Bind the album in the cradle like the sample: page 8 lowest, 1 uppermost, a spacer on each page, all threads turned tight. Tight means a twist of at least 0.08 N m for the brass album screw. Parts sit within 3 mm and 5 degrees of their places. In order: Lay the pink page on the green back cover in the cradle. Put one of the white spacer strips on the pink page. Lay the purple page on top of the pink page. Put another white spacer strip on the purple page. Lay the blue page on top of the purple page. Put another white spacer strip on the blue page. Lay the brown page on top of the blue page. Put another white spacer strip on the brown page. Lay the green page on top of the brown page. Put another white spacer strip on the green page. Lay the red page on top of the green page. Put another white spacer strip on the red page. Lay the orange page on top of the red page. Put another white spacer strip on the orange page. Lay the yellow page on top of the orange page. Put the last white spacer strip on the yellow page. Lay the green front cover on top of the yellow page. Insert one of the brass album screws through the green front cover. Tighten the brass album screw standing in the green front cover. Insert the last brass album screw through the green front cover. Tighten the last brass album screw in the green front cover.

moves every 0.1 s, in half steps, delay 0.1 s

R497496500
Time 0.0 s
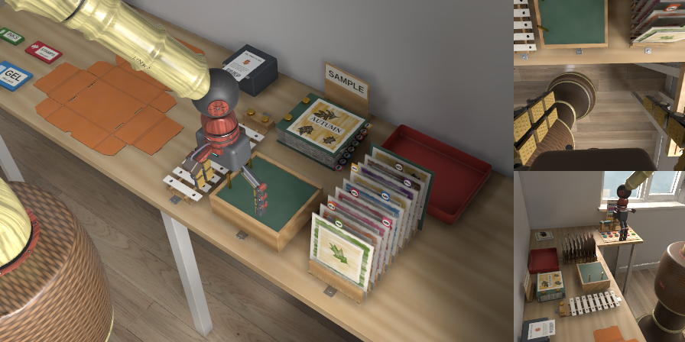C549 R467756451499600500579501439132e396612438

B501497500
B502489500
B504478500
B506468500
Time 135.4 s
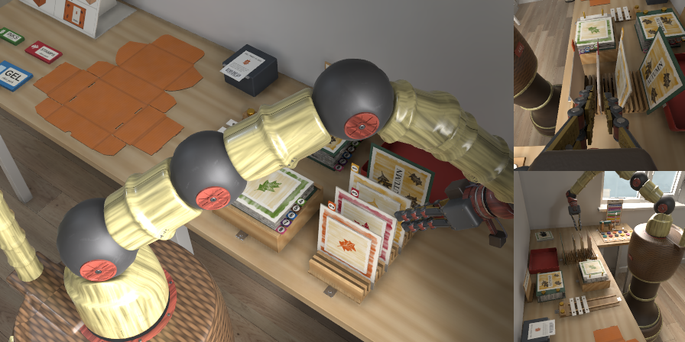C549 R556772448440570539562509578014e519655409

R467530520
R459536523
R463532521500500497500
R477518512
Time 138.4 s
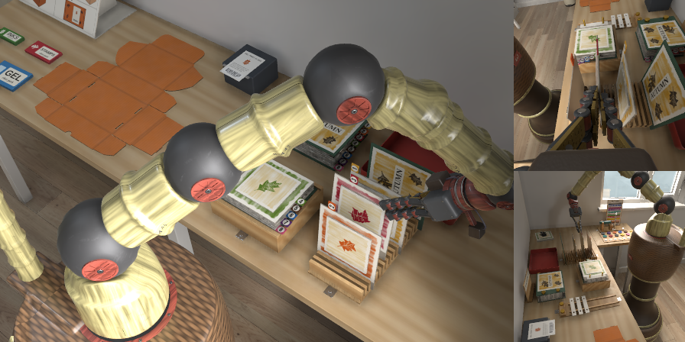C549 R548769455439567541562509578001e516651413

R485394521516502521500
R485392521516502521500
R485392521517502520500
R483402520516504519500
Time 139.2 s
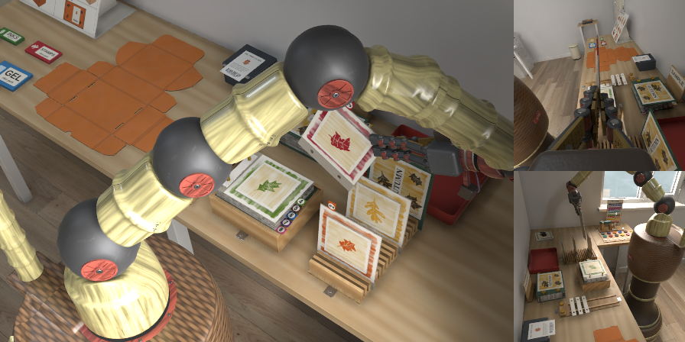C549 R540732463427538556565514575001e510642410

R443504499492522530500
R442510497491522529500
R444512497491520529500
R444514497491520529500
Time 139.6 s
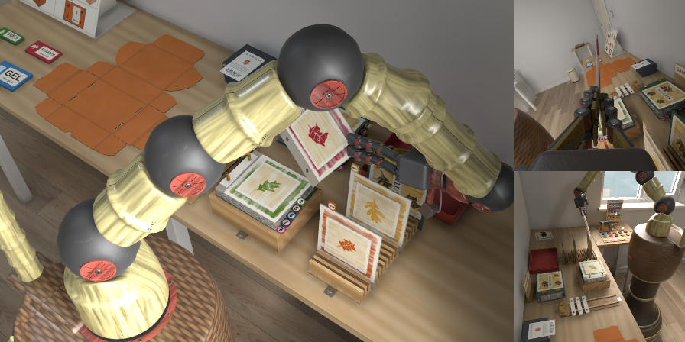C549 R529734463430525566571533563001e508639407

R444514497491520529500
R444516497488520529500
R445518500488522529500
R446522501491522529500
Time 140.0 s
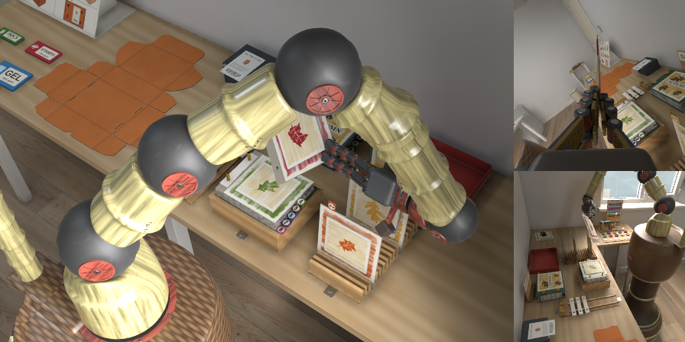C549 R517738462436515576570553548001e507639405

R449526501491520529500
R454530505489520528500
R455532506489520528500
R457536508489520528500
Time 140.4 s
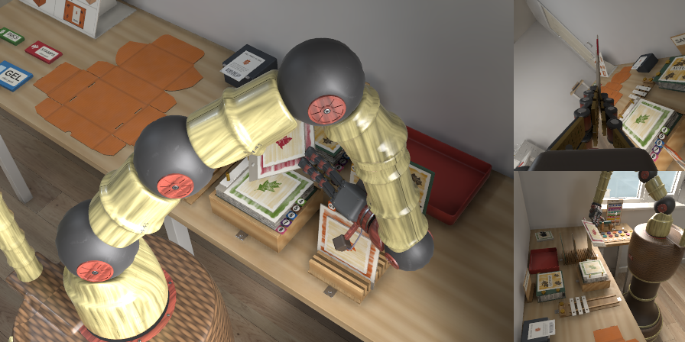C549 R507745463447508584563571532001e508641402

R459538507491520526500
R462542510491520526500
R465546510491520526500
R468550512491520526500
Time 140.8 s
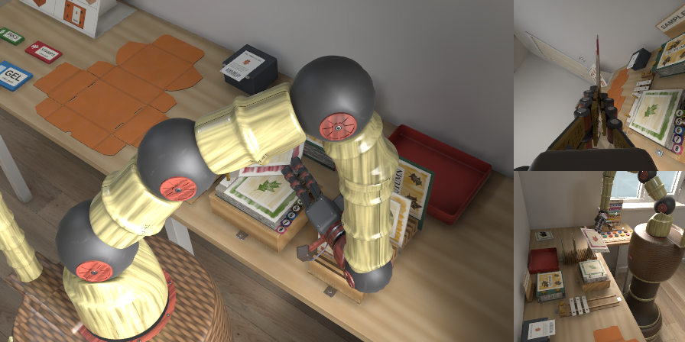C549 R499754466459505591550585518001e512647402

R470554514491518526500
R470558516491518526500
R472562518491520526500
R470564519491522526500
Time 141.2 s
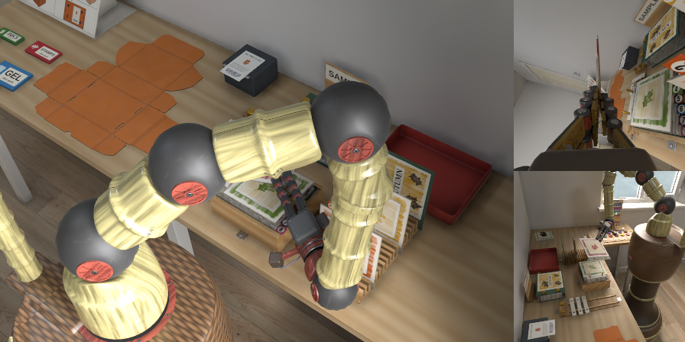C549 R493767469472504596533594506001e518659403

R472564518491522526500
R473560516491520526500
R475558513490516523500
R482550508494510513500
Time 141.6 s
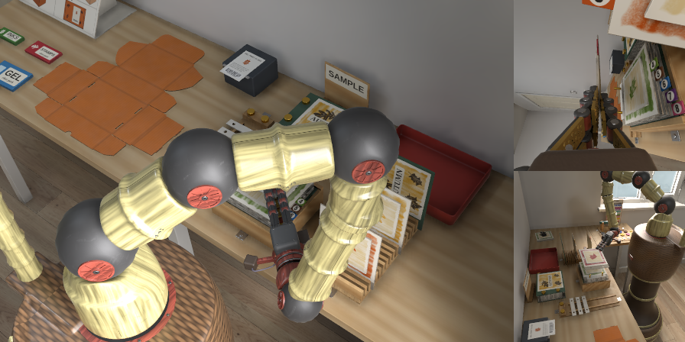C549 R488781473486506599514599496001e522675407

R492538503498504506500
R497520500
hold
R496498499
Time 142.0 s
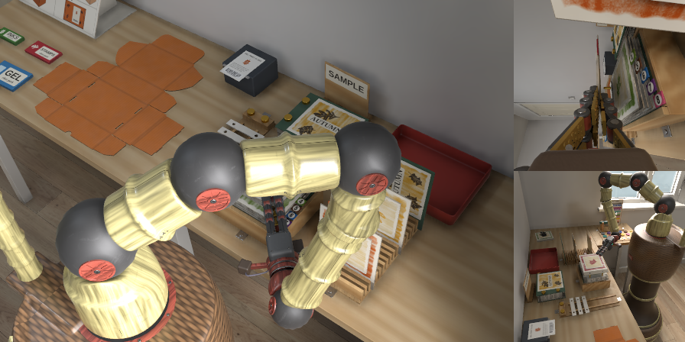C549 R487789474489507599509599494001e524685409

hold
hold
R497500500
R497504497
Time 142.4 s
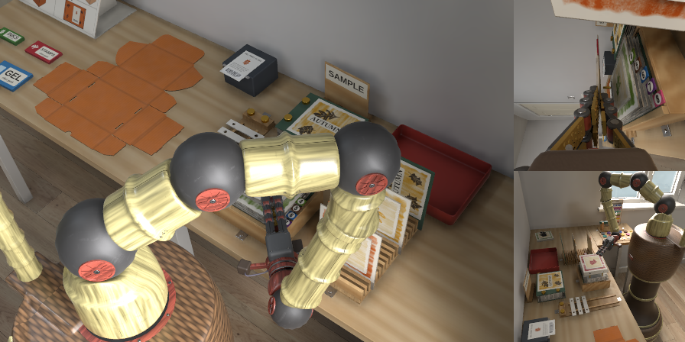C549 R487789474489507599509599494001e524685410

R497506497
R497506500
R497508500
R496510499
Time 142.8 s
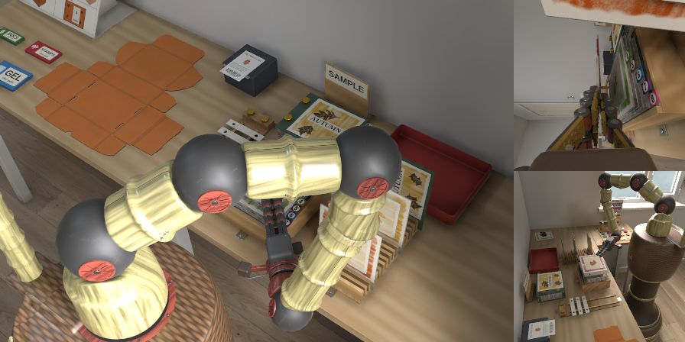C549 R487791474489507599509599494001e525687409

R496506499
R497502500
hold
hold
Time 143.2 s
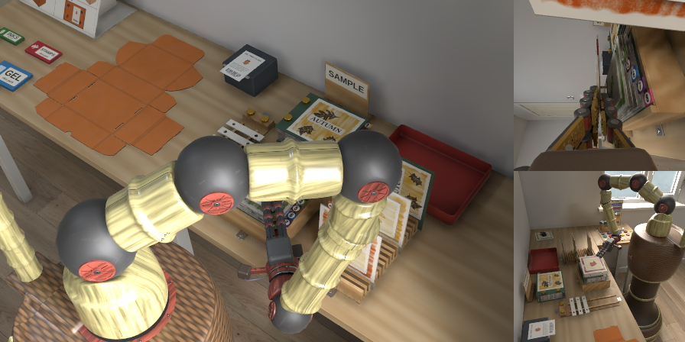C549 R487793474489507599509599494001e525689409

R497514500
R497528500500500500510
R497522500500500500503
hold
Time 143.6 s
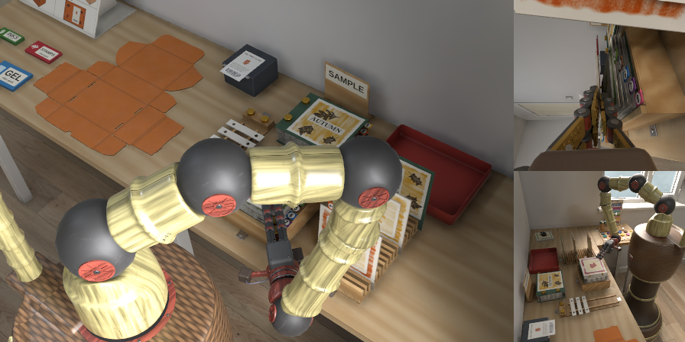C549 R487797474489507599509599494001e525693410

hold
Re515506505
hold
hold
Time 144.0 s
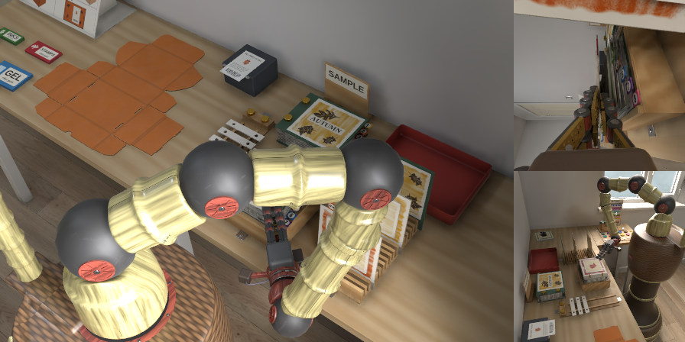C549 R487797474489507599509599494004e526694410

hold
hold
hold
R503498487
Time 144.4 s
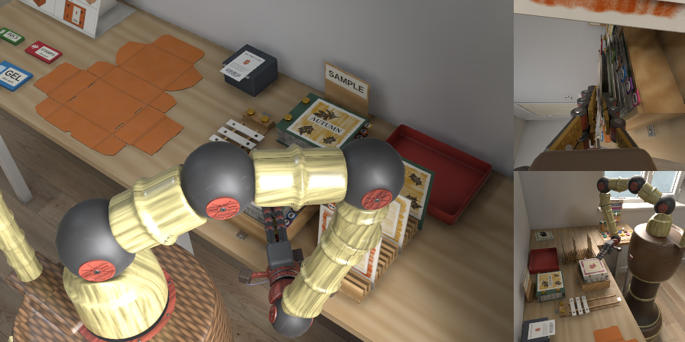C549 R487797474489507599509599494008e526694410

R511498472
R515496461
R515494455
R512494449
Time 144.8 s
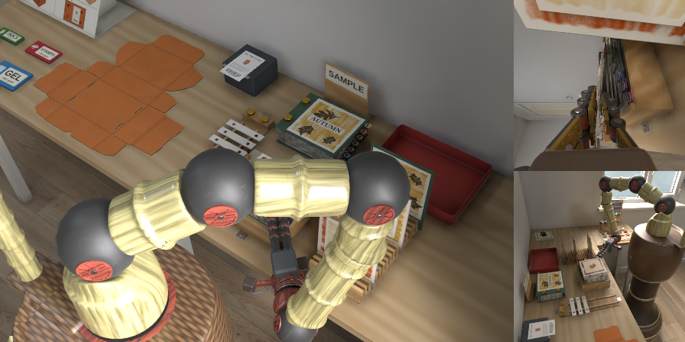C549 R489797467489507599509599494008e527694402

R506488453498500499500
R497458482488494492500
R488426516475490486500
R483416538469488484500
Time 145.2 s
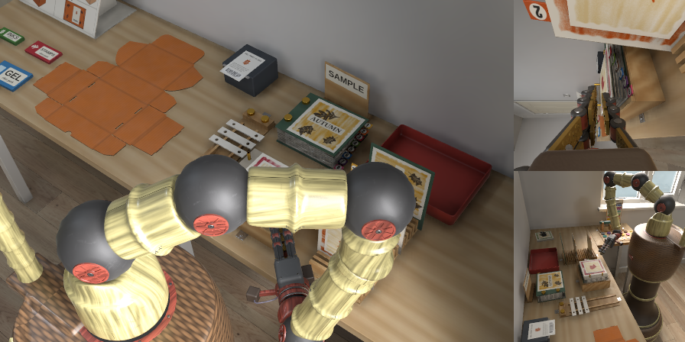C549 R491791460487513598513598488008e526686391

R478426544471486485540
R477440551472486487540
R475454563471486485540
R468468578470486482540
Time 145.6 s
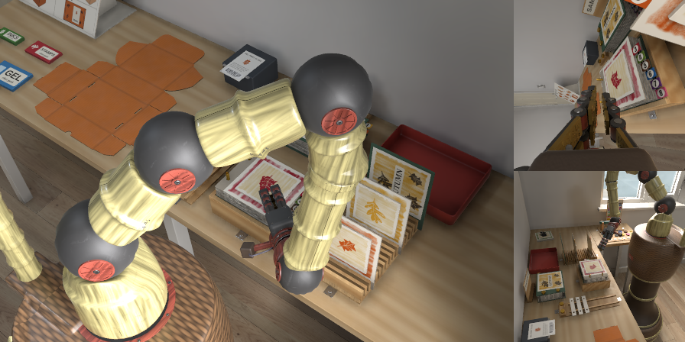C549 R486777471481538591525591467010e512651408

R461478588470486482540
R462486591471488485540
R463488589471488485540
R464492588472488484540
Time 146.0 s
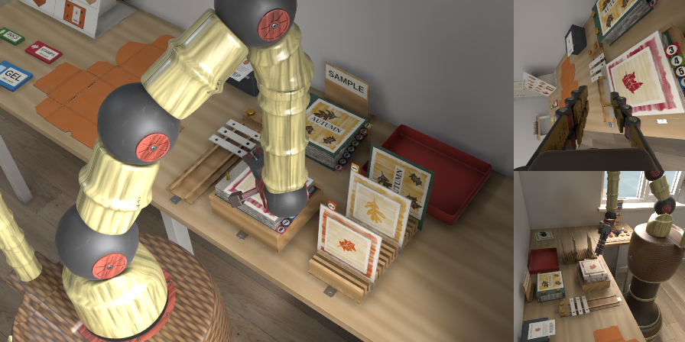C549 R478774491478560577539578451041e488631430

R464496585472486484540
R464502585471486485540
R465504586471488485540
R467510585471488485540
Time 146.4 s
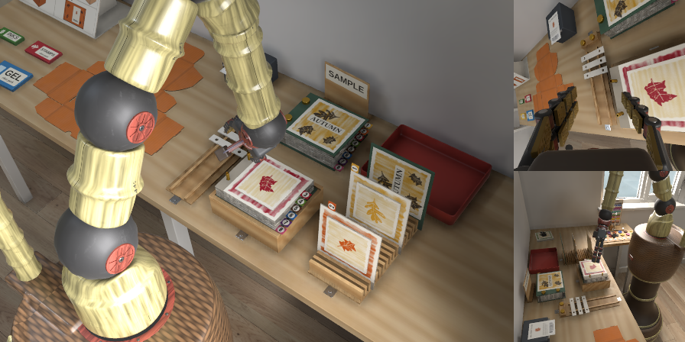C549 R471774510479578559553560440077e467621444

R468512583472488484540
R473514572476490485540
R476512559481492489533
R480512551482492490500
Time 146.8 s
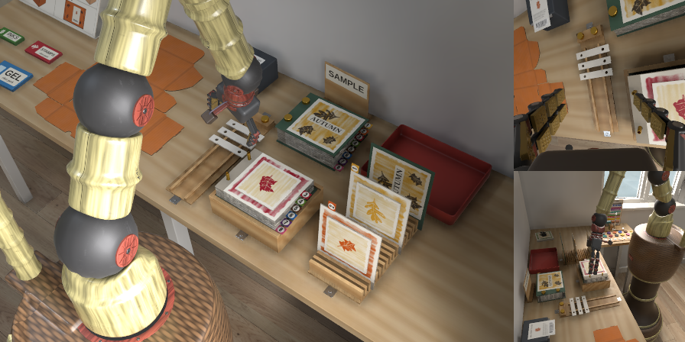C549 R464778528484590540564540434112e454622457

R480514551484492491500
R480516551484492491500
R478518550482492490500
R478528550479492490500
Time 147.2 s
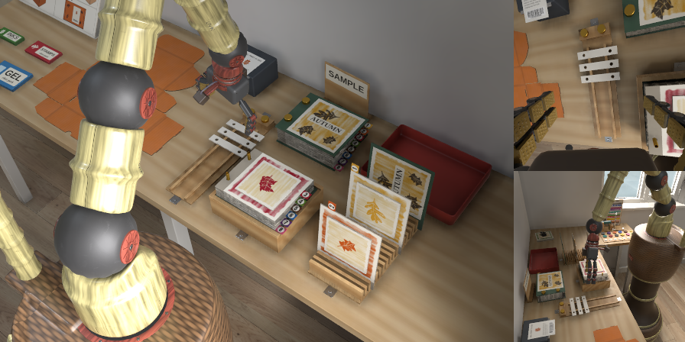C549 R459782540489596526571526434132e448627467

R480540548479492490500
R486552538482494490500
R490562523485494490500
R496572507488494492500
